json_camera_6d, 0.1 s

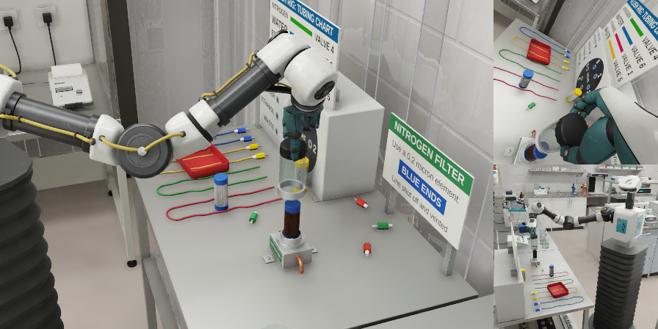R 94 -37 1250, -1 86 51, -3 -51 86, 46, tips 15 15 124, 24 76 125, 6 76 125, -10 43 56, -22 42 51. Base. Camera 865, 0 -86 -51
{"arm": {"position": [0.094, -0.037, 1.250], "rotation": [-1.000, 0.008, -0.025, -0.026, -0.508, 0.861], "gripper": 0.046, "thumb": [0.015, 0.015, 0.124], "index": [0.024, 0.076, 0.125], "middle": [0.006, 0.076, 0.125], "ring": [-0.010, 0.043, 0.056], "little": [-0.022, 0.042, 0.051]}, "base": [0.000, 0.000, 0.000]}

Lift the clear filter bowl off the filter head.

{"arm": {"position": [0.087, -0.046, 1.299], "rotation": [-1.000, -0.013, 0.010, 0.015, -0.508, 0.861], "gripper": 0.031, "thumb": [0.017, 0.050, 0.114], "index": [0.022, 0.059, 0.122], "middle": [0.006, 0.058, 0.119], "ring": [-0.010, 0.044, 0.056], "little": [-0.022, 0.042, 0.051]}, "base": [0.000, 0.000, 0.000]}
